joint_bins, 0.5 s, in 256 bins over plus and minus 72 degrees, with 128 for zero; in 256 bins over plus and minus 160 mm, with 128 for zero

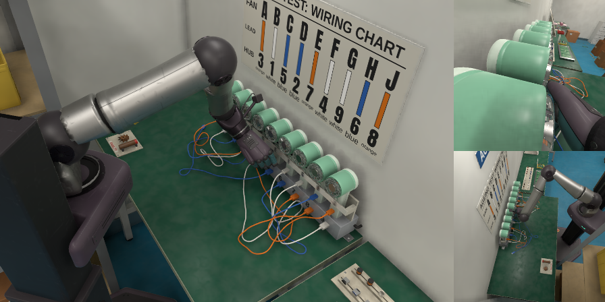R joints 57 70 36 91 76 -70 5, 456 -399 70, 33 -36 -87, -74 -67 0, 0, tips 17 36 105, 19 58 107, 7 45 63, -10 42 57, -22 41 51. Torso joints 779. Base. Camera -459 -472 901, 73 17 -66, 24 -97 1

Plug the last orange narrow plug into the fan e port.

127 129 128 126 128 129 127 0 128 128 128 128 128 128 128 128 128 128 128 128 128 128 128 128 128 128 128
